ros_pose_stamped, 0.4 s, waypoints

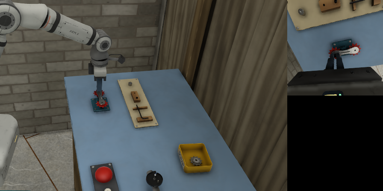R 503 246 69, 1 1 -100, 9 -100 0, 7. Camera 529 -864 910, 12 78 -61, 99 -7 11
pose: {position: {x: 0.5035, y: 0.2460, z: 0.0695}, orientation: {x: -0.999, y: -0.044, z: -0.003, w: 0.002}}
gripper: {position: 0.0070}

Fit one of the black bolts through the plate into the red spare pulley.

pose: {position: {x: 0.5042, y: 0.2461, z: 0.0664}, orientation: {x: -0.999, y: -0.044, z: -0.003, w: 0.002}}
gripper: {position: 0.0000}
